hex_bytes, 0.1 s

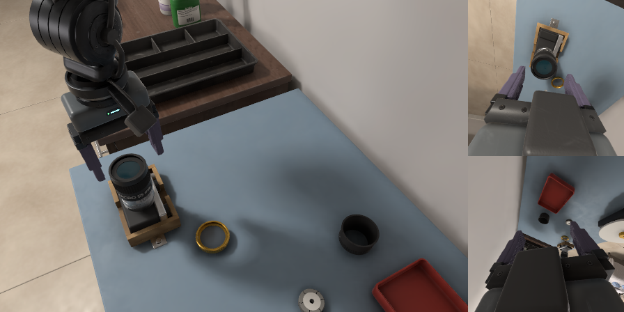R 308 335 95, -18 85 50, -48 37 -80, 94. L -163 396 343, 0 100 0, 84 0 54, 81. Base. Camera 552, -1 76 65, 100 1 0

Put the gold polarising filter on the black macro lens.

80080080080080080000075585586F80B7FB6C1199800800800
